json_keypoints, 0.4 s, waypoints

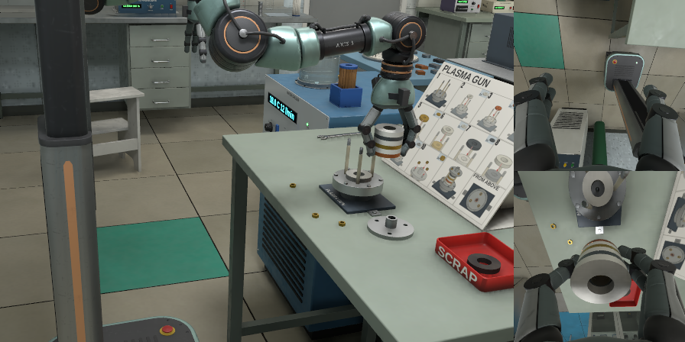R 499 -406 158, 0 0 -100, 100 -2 0, 50, tips 0 -34 145, 12 33 146, -12 33 146. L 277 289 225, -1 0 -100, 0 -100 0, 126, tips 0 75 145, 12 -74 147, -12 -74 147. Base. Camera -148 -1393 554, 32 87 -37, 94 -33 4
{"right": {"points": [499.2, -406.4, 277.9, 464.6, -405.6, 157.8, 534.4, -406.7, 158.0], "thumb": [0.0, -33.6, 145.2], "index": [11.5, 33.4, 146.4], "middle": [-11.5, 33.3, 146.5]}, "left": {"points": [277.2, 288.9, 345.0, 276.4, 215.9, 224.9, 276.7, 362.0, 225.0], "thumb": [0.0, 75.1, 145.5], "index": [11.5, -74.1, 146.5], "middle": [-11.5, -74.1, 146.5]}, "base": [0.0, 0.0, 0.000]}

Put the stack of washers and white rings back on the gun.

{"right": {"points": [502.9, -305.2, 280.6, 475.5, -304.6, 160.6, 530.4, -305.4, 160.6], "thumb": [0.0, -11.1, 139.1], "index": [11.5, 15.4, 142.5], "middle": [-11.5, 15.4, 142.5]}, "left": {"points": [276.7, 290.5, 344.6, 276.0, 217.4, 224.7, 276.2, 363.5, 224.6]}, "base": [0.0, 0.1, 0.000]}
